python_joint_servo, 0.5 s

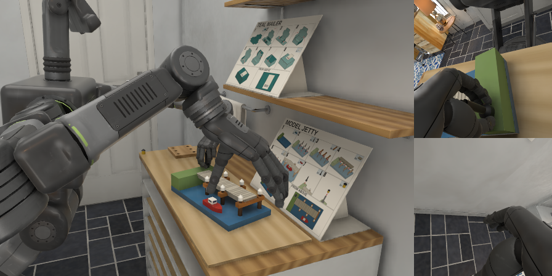R joints 115 87 -85 123 -107 92 -123, 400 -422 1053, 0 0 -100, 91 -42 0, 96, tips 15 -12 123, 21 106 124, 4 106 125, -13 107 122, -28 104 102. L joints 87 47 -93 73 122 -94 -112, 462 274 845, 0 0 -100, 72 69 0, 17, tips 16 -30 125, 24 -62 125, 6 -63 126, -10 -43 56, -22 -41 51. Torso joints 247. Base. Camera 242 -919 1295, 18 95 -27, 98 -18 0
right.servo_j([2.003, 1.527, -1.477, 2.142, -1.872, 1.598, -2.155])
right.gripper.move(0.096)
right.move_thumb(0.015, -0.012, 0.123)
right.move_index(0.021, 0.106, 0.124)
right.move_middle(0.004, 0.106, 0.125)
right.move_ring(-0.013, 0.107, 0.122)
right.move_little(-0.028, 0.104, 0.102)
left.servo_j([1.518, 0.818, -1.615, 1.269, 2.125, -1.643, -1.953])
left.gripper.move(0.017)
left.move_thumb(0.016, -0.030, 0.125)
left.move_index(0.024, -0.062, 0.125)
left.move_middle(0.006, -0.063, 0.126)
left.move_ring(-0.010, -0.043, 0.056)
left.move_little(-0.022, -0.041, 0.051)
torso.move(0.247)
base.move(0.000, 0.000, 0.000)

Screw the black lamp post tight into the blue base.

right.servo_j([2.006, 1.527, -1.475, 2.143, -1.870, 1.601, -2.155])
left.servo_j([1.507, 0.982, -1.608, 1.443, 2.162, -1.329, -1.533])
left.gripper.move(0.029)
left.move_thumb(0.015, -0.023, 0.124)
left.move_index(0.024, -0.071, 0.125)
left.move_middle(0.006, -0.070, 0.126)
left.move_ring(-0.010, -0.041, 0.060)
left.move_little(-0.022, -0.041, 0.053)
torso.move(0.246)
